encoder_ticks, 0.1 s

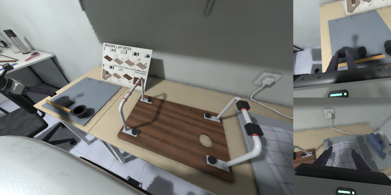R joints 129 89 -105 121 -109 85 51, 473 -466 278, 61 -23 -76, -35 -94 0, 80. L joints 102 100 -112 50 -50 62 -67, 346 776 86, 61 -5 -79, -9 -100 0, 27. Torso joints 270. Base. Head 22 45. Camera 146 31 502, 66 27 -70, 38 -93 0
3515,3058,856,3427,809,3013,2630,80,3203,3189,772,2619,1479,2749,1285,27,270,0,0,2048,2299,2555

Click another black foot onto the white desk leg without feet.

3515,3058,856,3427,809,3013,2630,80,3202,3193,775,2627,1475,2746,1289,0,270,0,0,2048,2298,2555
